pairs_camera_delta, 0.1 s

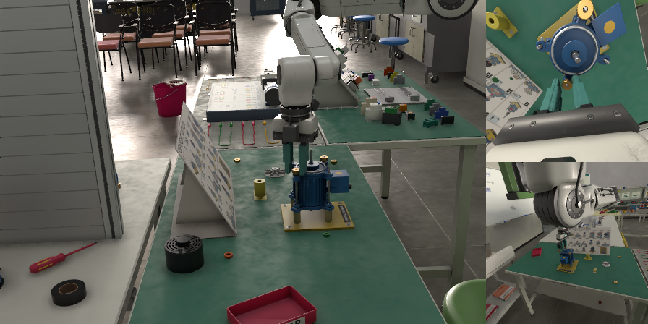R 124 14 1295, 5 93 36, 92 10 -38, 25. Base. Camera 1369, -5 -93 -36

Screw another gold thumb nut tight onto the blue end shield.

position x=+0 y=-1 z=+0 rotation rx=-1.4 ry=-27.1 rz=-10.4
